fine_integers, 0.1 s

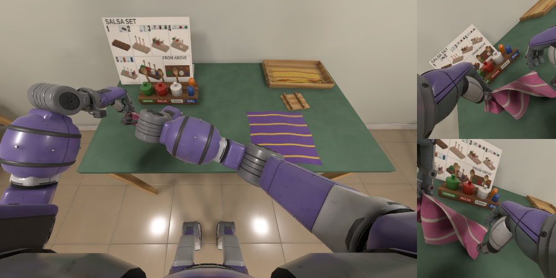R 451 162 85, 14 19 -97, 95 -30 8, 53, tips 15 13 124, 21 81 125, 4 81 125, -13 81 122. L 481 306 138, 14 -3 -99, -96 25 -14, 0, tips 13 -41 125, 21 -52 126, 4 -50 125, -12 -47 121. Base. Head 0 60. Camera 116 0 552, 50 0 -87, 0 -100 0
45107,16160,8463,-24599,-18119,-3448,5347,1463,1265,12437,2084,8094,12533,382,8132,12479,-1275,8132,12165,48141,30557,13840,-18585,24148,-1620,0,1346,-4106,12467,2114,-5222,12620,358,-5010,12512,-1243,-4663,12121,0,0,0,-4,10478

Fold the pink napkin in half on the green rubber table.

45099,16884,7867,-24631,-17774,-3489,5379,1492,1223,12465,2086,8076,12532,386,8137,12475,-1278,8114,12163,48140,30653,13940,-18379,24316,-1632,41,1874,-7145,11031,1879,-3145,11650,469,-4141,12066,-1240,-4647,12113,-1,-16,0,0,10477
